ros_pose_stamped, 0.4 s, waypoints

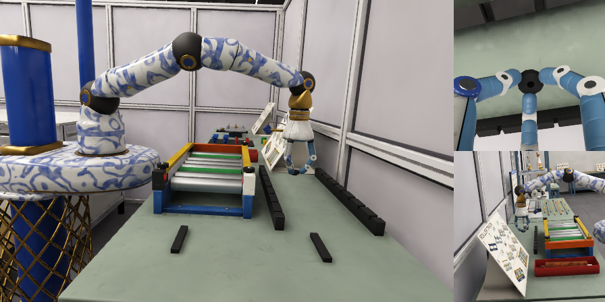R 668 -27 84, 1 1 -100, 66 75 1, 24, tips 0 -19 146, 18 10 146, -18 10 146. Base. Camera 487 -838 286, -3 98 -19, 100 4 4
pose: {position: {x: 0.6684, y: -0.0268, z: 0.0837}, orientation: {x: 0.353, y: 0.936, z: 0.004, w: 0.003}}
gripper: {position: 0.0241}
thumb: {thumb_x: 0.0000, thumb_y: -0.0188, thumb_z: 0.1459}
index: {index_x: 0.0182, index_y: 0.0101, index_z: 0.1460}
middle: {middle_x: -0.0176, middle_y: 0.0104, middle_z: 0.1458}
base: {forward: 0.0000, left: 0.0000, turn_left: 0.000}

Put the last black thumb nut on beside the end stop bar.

pose: {position: {x: 0.6469, y: -0.0112, z: 0.1691}, orientation: {x: 0.268, y: 0.963, z: 0.002, w: 0.002}}
gripper: {position: 0.0087}
thumb: {thumb_x: 0.0000, thumb_y: -0.0128, thumb_z: 0.1439}
index: {index_x: 0.0102, index_y: 0.0061, index_z: 0.1430}
middle: {middle_x: -0.0107, middle_y: 0.0064, middle_z: 0.1428}
base: {forward: 0.0002, left: 0.0004, turn_left: 0.000}
